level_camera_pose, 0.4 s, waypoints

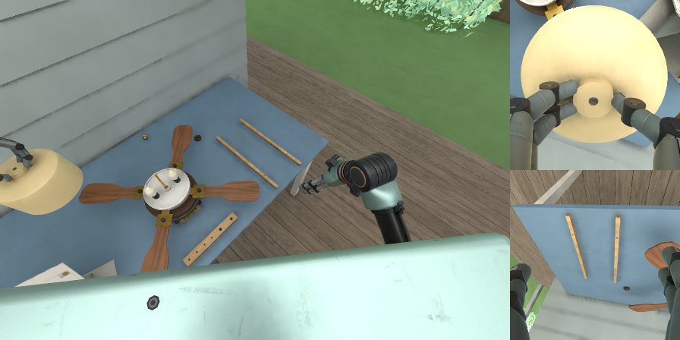R 216 579 322, -15 87 47, -71 23 -67, 126, tips 0 -75 146, 12 74 147, -12 74 147. L -618 443 259, 0 100 0, -35 0 -94, 30, tips 0 24 145, 12 -23 146, -12 -24 146. Base. Camera 916, 0 87 50, 100 0 0
R554645330485587547429523433126t500500500i500500500m500500500 L346611315500600500465500406030t500500500i500500500m500500500 B500500500

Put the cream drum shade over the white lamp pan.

L346610314500600500465500406016t500480492i500516495m500517495 B526384500
